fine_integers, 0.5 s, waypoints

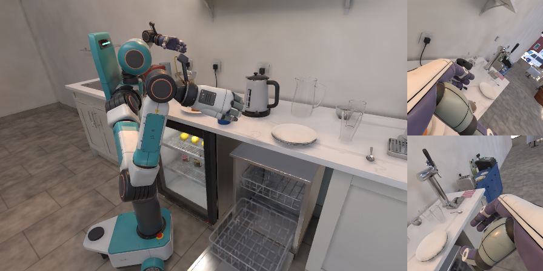R 432 -451 1017, 56 65 -52, 76 -65 1, 38, tips 15 21 122, 21 74 123, 4 74 123, -12 75 120, -27 74 107. L 281 251 1123, 20 -92 -33, -98 -22 3, 93, tips 15 10 122, 21 -103 119, 4 -105 123, -13 -106 119, -28 -102 98. Camera 286 -1034 1232, 9 88 -47, 99 -12 -5
43152,-45060,101660,-22112,-10185,-12454,3831,1515,2103,12229,2115,7432,12270,404,7436,12278,-1241,7456,11980,-2690,7429,10713,28128,25059,112282,16489,-12933,11372,9310,1497,975,12201,2127,-10344,11904,396,-10495,12289,-1256,-10561,11937,-2831,-10155,9839

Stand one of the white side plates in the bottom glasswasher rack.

53076,-44194,99580,-22120,-14328,-10974,3827,1507,1994,12190,2112,7438,12268,407,7466,12305,-1244,7440,11979,-2675,7416,10713,28024,25116,112280,16498,-12926,11374,9310,1496,974,12201,2128,-10341,11905,396,-10491,12290,-1257,-10562,11937,-2831,-10153,9841
